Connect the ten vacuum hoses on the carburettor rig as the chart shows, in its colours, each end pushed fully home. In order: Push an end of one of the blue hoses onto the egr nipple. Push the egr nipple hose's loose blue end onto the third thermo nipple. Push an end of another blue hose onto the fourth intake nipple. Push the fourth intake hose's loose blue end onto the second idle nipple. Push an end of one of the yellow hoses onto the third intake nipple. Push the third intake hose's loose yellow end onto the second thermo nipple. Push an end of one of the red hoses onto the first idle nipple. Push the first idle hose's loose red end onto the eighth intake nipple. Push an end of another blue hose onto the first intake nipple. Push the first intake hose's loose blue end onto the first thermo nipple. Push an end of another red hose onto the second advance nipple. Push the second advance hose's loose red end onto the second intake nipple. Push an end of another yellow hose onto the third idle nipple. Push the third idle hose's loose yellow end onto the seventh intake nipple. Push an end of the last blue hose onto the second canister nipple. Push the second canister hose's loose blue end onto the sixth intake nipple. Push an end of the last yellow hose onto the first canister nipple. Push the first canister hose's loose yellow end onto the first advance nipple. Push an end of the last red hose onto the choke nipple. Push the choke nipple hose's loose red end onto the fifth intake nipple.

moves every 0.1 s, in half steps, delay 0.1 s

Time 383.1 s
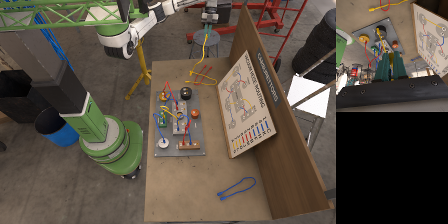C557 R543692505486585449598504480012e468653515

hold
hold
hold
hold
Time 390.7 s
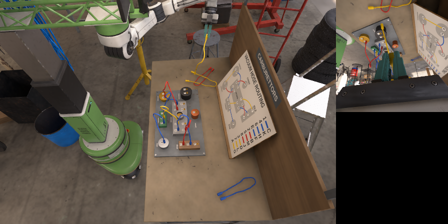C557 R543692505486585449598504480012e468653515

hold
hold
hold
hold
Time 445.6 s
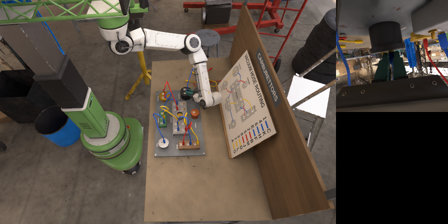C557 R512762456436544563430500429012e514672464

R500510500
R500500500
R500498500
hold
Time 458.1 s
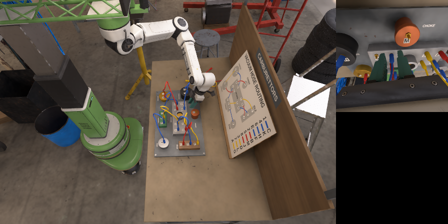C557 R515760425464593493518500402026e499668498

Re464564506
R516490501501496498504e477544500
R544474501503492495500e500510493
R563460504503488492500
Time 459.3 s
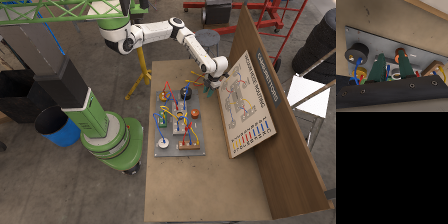C557 R542743435484598493553502415030e494671501

R522488556512464489500
R521488558510464487500
R521488558510466487500
R518488558512466489500
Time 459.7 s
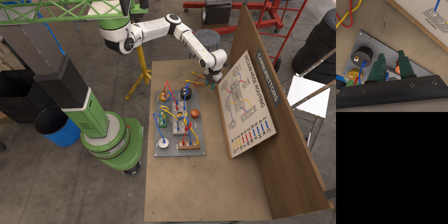C557 R547740447494600497573503432030e490668507

R516490557514464490500
R513494558512464491500
R510496560512464491500
R504500561514466492500
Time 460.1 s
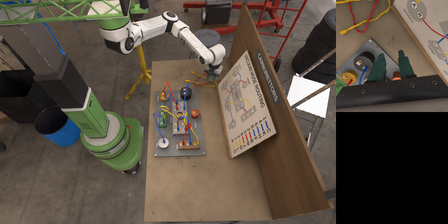C557 R550739460500600506588502453030e486667511

R500502561515466495500e484506511
R495506561514464497500
R492508561514464500500
R490510562514464500500
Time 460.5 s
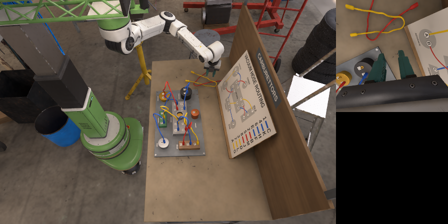C557 R550740473501599516598502478030e482668514

R488512561514464500500
R485514561513464501500
R485512561515464502500
R486512560516464501500
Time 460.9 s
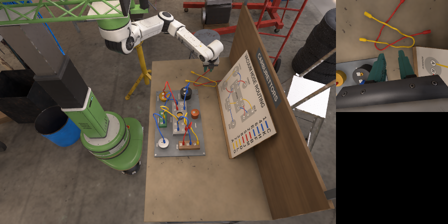C557 R547742486495597526600504505030e479669515

R486512560516464501500
R485514559515464502500
R484518556515464502500
R479526553515466502500
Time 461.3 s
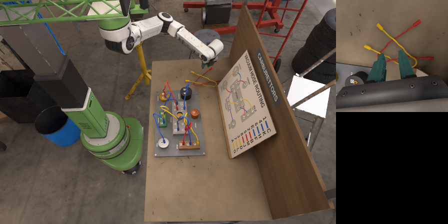C557 R544745498486593534595503532030e478670516

R478534547516468505500
R474540542516468508500
R472546537516468508500
R471550531516470508500
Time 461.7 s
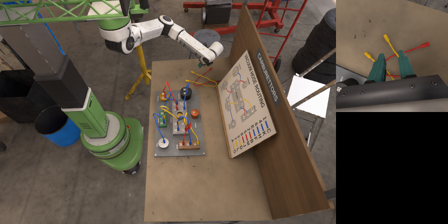C557 R539753508473588539584502554030e478674514

R472550525515474510500
R476544520514478508500
R479538515510484506500
R483530513508488505500
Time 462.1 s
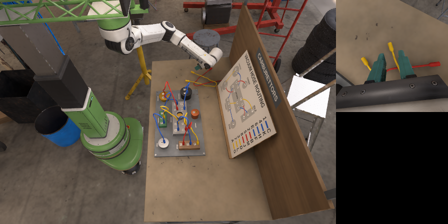C557 R534763514460582542573500569030e481680509

R488522509507490504500
R492514505
R496506502502496501500
hold
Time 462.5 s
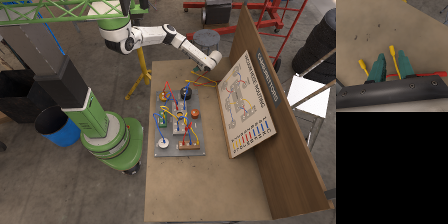C557 R531768515456579542569499573030e482683506

R501498498500500500500
hold
hold
hold
R486520510
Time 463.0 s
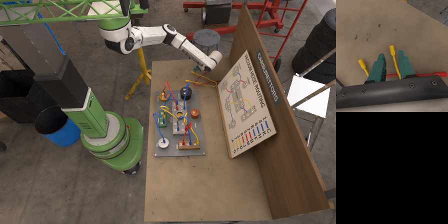C557 R531767515455579542568499573030e482683506

R476542520499498502500
R474550524
R479544518
R485538512500498500500
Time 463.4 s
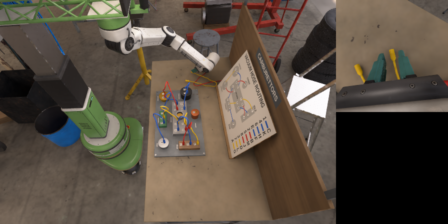C557 R528774519454579542567500574030e480687505

R490530508
R496516502
hold
hold
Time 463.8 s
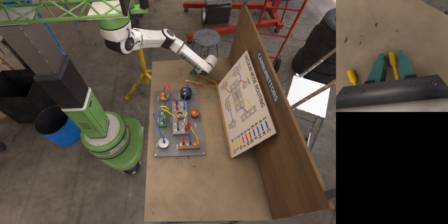C557 R526780520454578541567500574030e480689504

R500502500498500499470
hold
hold
hold
hold
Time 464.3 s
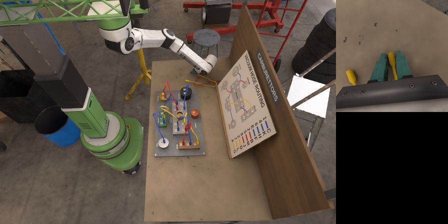C557 R526780521454579541567500575018e480689504

hold
R498490499
R498466499500502500500
R503444499
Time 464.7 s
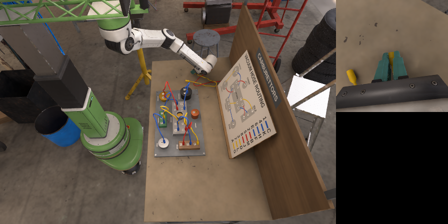C557 R526780520454579541567500574012e479689504

R506436499498504499500
R509432501498508499500
R512422500498512499500
R515414498497514498500
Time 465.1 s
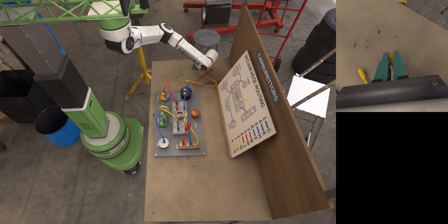C557 R527767520457580542570500572012e477682511

R518410497495516497500
R520410498495520497500
R522410499494524499500
R520412498492526497500
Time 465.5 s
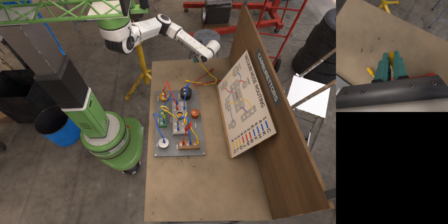C557 R531749520464582545578500563012e474672517

R520414498492528497500
R517418499490530496500
R516422501489530498500
R512426500489530498500e475472517
